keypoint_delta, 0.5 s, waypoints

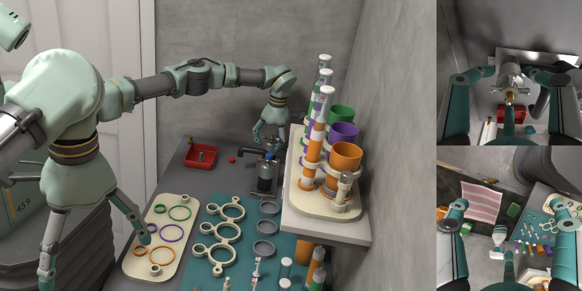R -159 444 435, 0 100 0, 37 0 93, 142, tips 0 -82 147, 71 41 147, -71 41 147. L 230 744 1221, -1 100 0, 42 1 -91, 58, tips 0 37 147, 32 -19 146, -32 -19 146. Base. Camera 841, 3 53 85, 100 -7 0

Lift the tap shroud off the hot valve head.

R501500499499501501499500501 L500505499494500516508501486t500490500i493505500m507504500 B500500500
